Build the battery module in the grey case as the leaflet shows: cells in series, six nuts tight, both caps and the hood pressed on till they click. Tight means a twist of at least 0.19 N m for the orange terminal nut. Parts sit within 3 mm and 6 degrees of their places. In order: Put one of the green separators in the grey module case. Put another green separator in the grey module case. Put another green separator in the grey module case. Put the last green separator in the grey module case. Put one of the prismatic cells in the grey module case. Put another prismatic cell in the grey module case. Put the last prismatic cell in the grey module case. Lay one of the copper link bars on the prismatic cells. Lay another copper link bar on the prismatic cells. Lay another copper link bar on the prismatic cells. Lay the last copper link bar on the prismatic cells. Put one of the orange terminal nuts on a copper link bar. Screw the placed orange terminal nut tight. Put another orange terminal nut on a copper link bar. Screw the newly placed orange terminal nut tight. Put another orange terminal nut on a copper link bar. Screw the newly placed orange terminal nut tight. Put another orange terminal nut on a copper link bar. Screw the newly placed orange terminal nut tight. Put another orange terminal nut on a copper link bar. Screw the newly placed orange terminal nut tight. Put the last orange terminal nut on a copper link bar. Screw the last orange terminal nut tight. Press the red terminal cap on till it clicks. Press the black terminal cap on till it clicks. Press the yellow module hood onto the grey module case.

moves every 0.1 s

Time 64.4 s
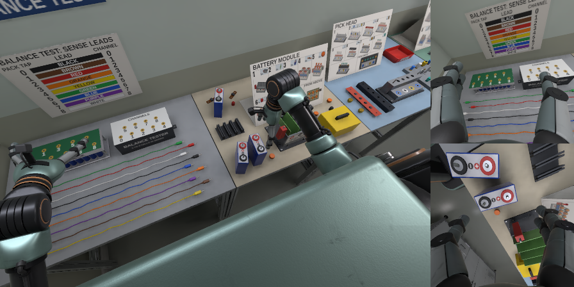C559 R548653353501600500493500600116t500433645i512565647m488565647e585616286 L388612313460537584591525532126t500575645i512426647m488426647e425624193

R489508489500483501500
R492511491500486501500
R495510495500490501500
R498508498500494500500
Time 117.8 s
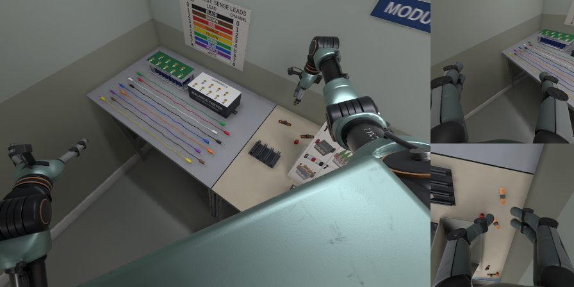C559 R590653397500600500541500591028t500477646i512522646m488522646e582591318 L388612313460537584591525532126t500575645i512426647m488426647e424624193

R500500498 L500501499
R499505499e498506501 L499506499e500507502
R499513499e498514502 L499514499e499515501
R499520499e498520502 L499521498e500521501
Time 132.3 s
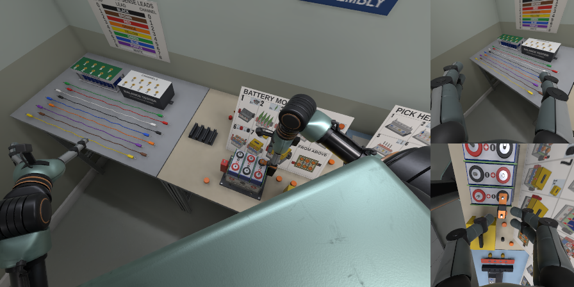C559 R550649324500600500529500596028t500477645i512522646m488522646e608604271 L388612314460537584591525532126t500575645i512426647m488426647e424624194

hold
B503501508
B509502521
B517504536
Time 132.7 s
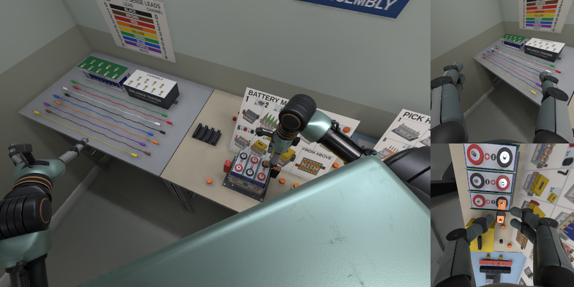C559 R550649325499600501529500596028t500477645i512522646m488522646e608604270 L388611314460536584591525532126t500575645i512426647m488426647e423624195

R498499501 B523506549
B528508560
B531510569
B533511573
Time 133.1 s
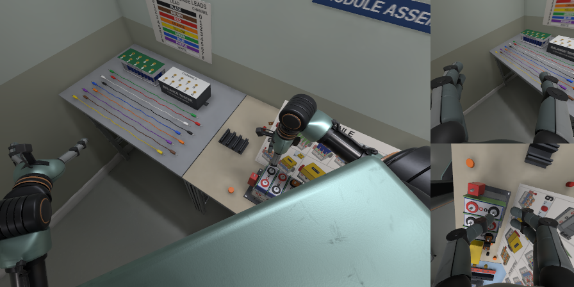C559 R550649324499600500529500596028t500477645i512522646m488522646e611604266 L388612313460537584591525532126t500575645i512426647m488426647e424624194

B533511575
B533510574
B530509568
B526508559
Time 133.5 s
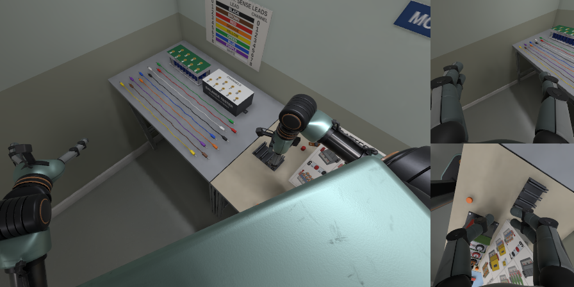C559 R551649324500600500529500596028t500477645i512522646m488522646e611604267 L389612313461537584591525532126t500575645i512426647m488426647e425624193

B521507548
B516505535
B509502520
hold
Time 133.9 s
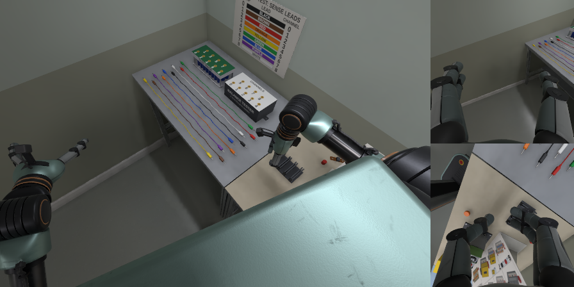C559 R551649324500600500529500596028t500477645i512522646m488522646e610603270 L389612313461537584591525532126t500575645i512426647m488426647e425624192

hold
hold
hold
hold
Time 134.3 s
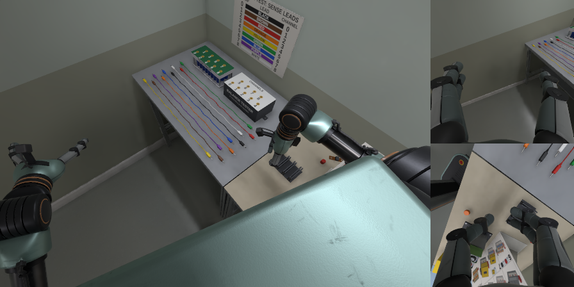C559 R550649324499600500529500596028t500477645i512522646m488522646e608604272 L388612314460537584591525532126t500575645i512426647m488426647e424624194

hold
hold
hold
hold
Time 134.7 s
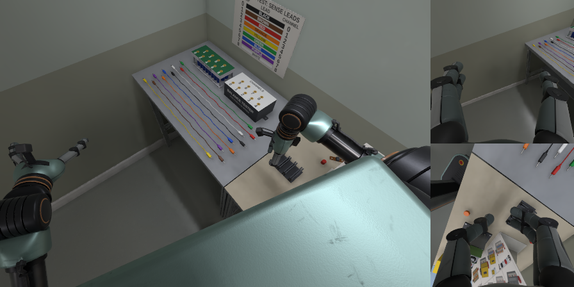C559 R550649324500600500529500596028t500477645i512522646m488522646e609604271 L388612314460537584591525532126t500575645i512426647m488426647e425624194

R511503501
R522508505
R535512508499500498500
R543516510498500495500
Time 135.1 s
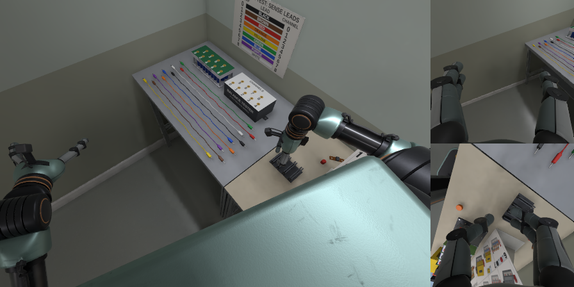C559 R561653327502600499529500596028t500477645i512522646m488522646e619589275 L388612314460537584591525532126t500575645i512426647m488426647e424624194

R549518512496500491500
R551519513495500489500
R554520513495500489500
R554520513496499490500
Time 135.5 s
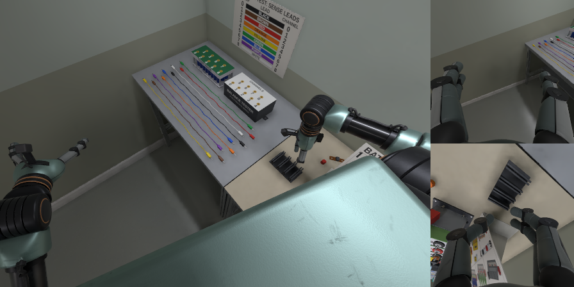C559 R583662332516598492529503596028t500477645i512522646m488522646e622582278 L388612314460537584591525532126t500575645i512426647m488426647e424624194

R555520513497499492500
R555521512498500494500
R555520512499500496500
R555520512
